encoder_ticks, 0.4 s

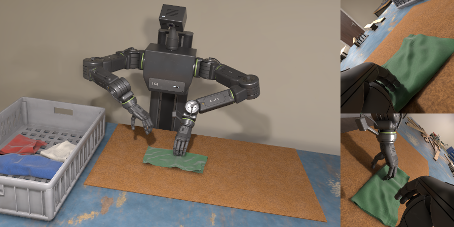R joints 92 29 -89 74 116 -64 -45, 577 -47 123, 0 0 -100, 9 100 0, 55, tips 13 6 105, 17 73 105, 3 73 105, -10 73 102, -23 75 92. L joints 95 44 -114 117 41 -56 81, 522 119 14, 5 -1 -100, -98 21 -5, 49, tips 13 -9 104, 17 -70 106, 4 -70 105, -11 -71 102, -23 -72 92. Torso joints 623. Base. Camera 1873 167 807, -91 -7 -41, -12 99 10
3093,2376,1038,2894,3368,1315,1539,55,13,6,105,17,73,105,3,73,105,-10,73,102,-23,75,92,3134,2551,747,3375,2517,1411,2971,49,13,-9,104,17,-70,106,4,-70,105,-11,-71,102,-23,-72,92,623,0,0,2048

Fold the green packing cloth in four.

3093,2375,1038,2892,3369,1315,1538,55,13,6,105,17,73,105,3,73,105,-10,73,102,-23,75,92,3132,2550,747,3373,2515,1413,2972,39,13,-14,105,17,-65,106,4,-65,105,-11,-66,102,-23,-68,92,622,0,0,2048
